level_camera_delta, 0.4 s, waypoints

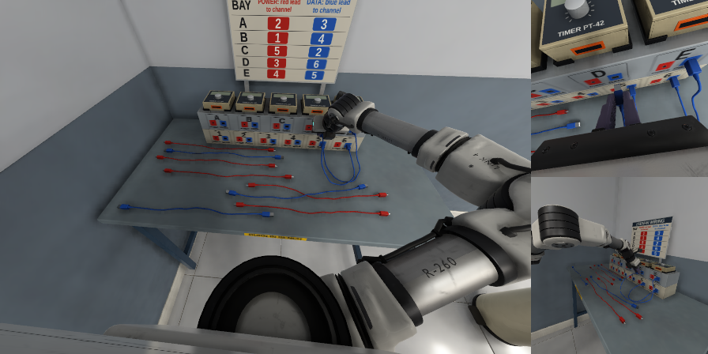R 221 416 575, 6 77 64, 100 -1 -8, 14. Base. Head 5 50. Camera 543, 0 76 64, 100 0 0

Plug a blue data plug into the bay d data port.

R499501503506500500486 B500500500
